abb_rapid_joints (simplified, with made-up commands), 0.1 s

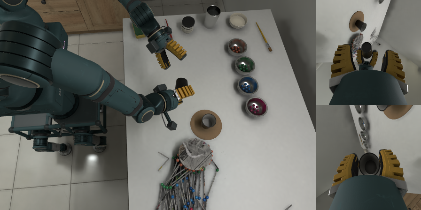R joints 0 40 -18 112 127 38 116, 650 -206 188, 78 38 -50, -52 -7 -85, 47. L joints 39 97 84 106 55 -45 132, 630 -76 213, 54 -70 -47, 55 -13 82, 66. Torso joints 95. Camera 527 -518 896, 4 37 -93, 100 -9 1
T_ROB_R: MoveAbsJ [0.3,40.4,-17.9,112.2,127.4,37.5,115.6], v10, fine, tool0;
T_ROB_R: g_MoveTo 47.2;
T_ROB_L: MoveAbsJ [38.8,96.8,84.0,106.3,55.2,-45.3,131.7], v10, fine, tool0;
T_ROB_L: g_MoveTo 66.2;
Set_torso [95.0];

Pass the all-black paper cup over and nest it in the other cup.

T_ROB_R: MoveAbsJ [-1.2,41.6,-20.2,109.4,125.9,36.3,109.6], v150, fine, tool0;
T_ROB_R: g_MoveTo 44.1;
T_ROB_L: MoveAbsJ [42.7,94.2,84.8,109.2,59.0,-45.1,129.9], v300, fine, tool0;
T_ROB_L: g_MoveTo 70.3;
